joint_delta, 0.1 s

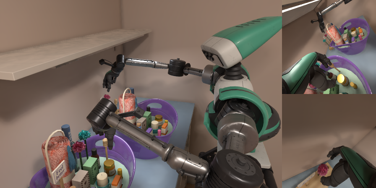R joints 100 24 -81 52 54 -76 83, 744 -222 234, 21 20 -96, 65 -76 -2, 64, tips 14 7 124, 24 86 126, 6 86 125, -10 40 66, -21 39 60. L joints 119 90 -97 104 128 -71 -47, 443 340 269, 8 -16 -98, -50 85 -18, 43, tips 15 -18 124, 24 -76 125, 6 -76 125, -10 -40 66, -21 -39 60. Torso joints 251. Base. Camera 136 889 684, 30 -88 -37, -95 -32 -2

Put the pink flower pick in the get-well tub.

R496468490449485507496501t500500500i500500500m500500500r500500500l500500500 L500500500501500500501500t500500500i500500500m500501500r500500500l500500500 B500500500
